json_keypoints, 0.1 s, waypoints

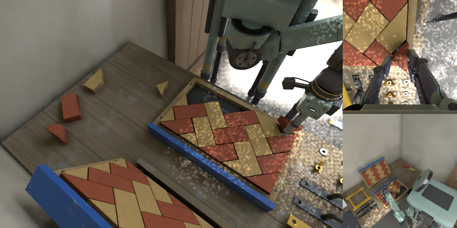R 445 207 939, 0 0 -100, -98 19 0, 34. Base. Camera 860 20 1454, -48 -23 -84, -42 91 -1
{"arm": {"points": [445.6, 207.5, 1058.7, 471.8, 202.1, 938.6, 418.6, 212.6, 938.8]}, "base": [0.0, 0.0, 0.000]}

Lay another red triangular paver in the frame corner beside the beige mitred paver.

{"arm": {"points": [446.8, 206.9, 1047.7, 469.2, 202.3, 927.7, 423.7, 211.3, 927.8]}, "base": [0.5, -0.7, 0.000]}
